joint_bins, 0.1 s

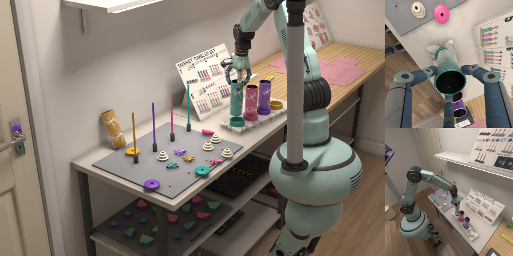R joints 30 23 106 5 40 21, 435 -252 220, 11 -5 -99, 57 -82 11, 51, tips 0 -34 146, 31 17 146, -28 16 146. Torso joints 312. Base. Camera -680 1596 1057, 53 -72 -44, -80 -59 0

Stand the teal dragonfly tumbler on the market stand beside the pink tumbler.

129 128 130 128 126 127 66 128 128 128 128 128 128 128 128 128 128 128 128 128
